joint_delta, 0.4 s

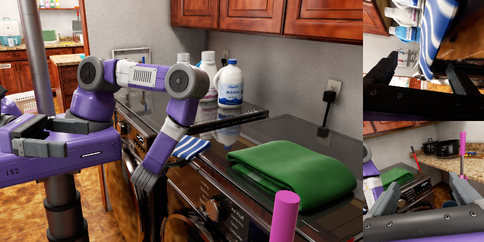R joints 3 28 2 145 123 65 -6, 409 13 249, 56 82 -7, 83 -56 -1, 94. L joints 27 72 -1 123 113 -92 119, 109 363 10, -74 67 -9, 7 -6 -100, 94. Torso joints 388. Camera 985 -58 485, -82 45 -35, 48 88 -1

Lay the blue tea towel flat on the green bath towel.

L500500500500500500500444
